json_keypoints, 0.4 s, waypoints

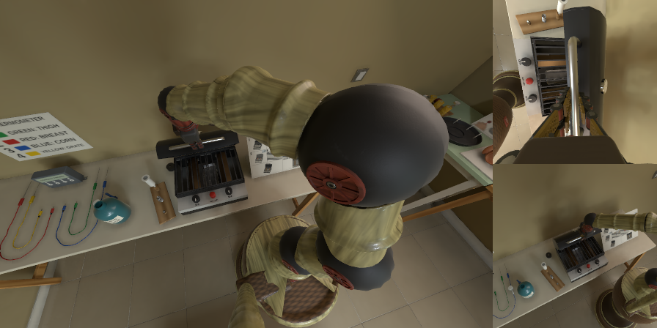R 523 229 405, 32 -2 -95, 95 -5 32, 15. Base. Camera 40 172 942, 51 -17 -85, -31 -95 0
{"arm": {"points": [485.0, 230.7, 518.7, 506.5, 229.7, 399.4, 539.7, 227.8, 410.5]}, "base": [0.0, 0.0, 0.000]}

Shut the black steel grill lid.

{"arm": {"points": [404.6, 236.6, 449.3, 437.5, 234.7, 333.5, 456.6, 233.5, 340.7]}, "base": [0.0, -0.8, 0.000]}
